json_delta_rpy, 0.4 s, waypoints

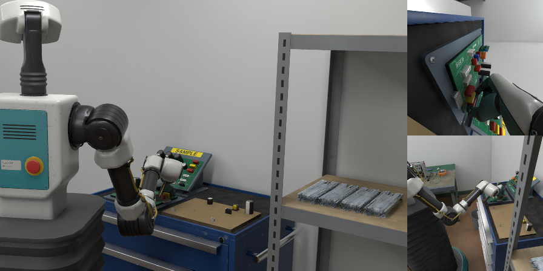R 623 -259 21, 69 -33 -64, 45 89 3, 12, tips 16 28 125, 15 65 126, 7 44 68, -10 41 60, -22 41 55. Base. Camera -1264 -537 590, 98 8 -18, 8 -100 3

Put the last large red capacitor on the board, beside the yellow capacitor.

{"arm": {"position": {"x": 0.0, "y": -0.1, "z": 5.2}, "grip": 0.25, "thumb": {"thumb_x": 0.7, "thumb_y": -9.9, "thumb_z": -0.9}, "index": {"index_x": 0.0, "index_y": 11.8, "index_z": -0.9}, "middle": {"middle_x": 0.0, "middle_y": 0.0, "middle_z": 1.3}, "ring": {"ring_x": 0.0, "ring_y": 0.0, "ring_z": 1.0}, "little": {"little_x": -0.2, "little_y": 0.0, "little_z": 0.3}}, "base": {"forward": 0.0, "left": 0.2, "turn_left": 0.0}}
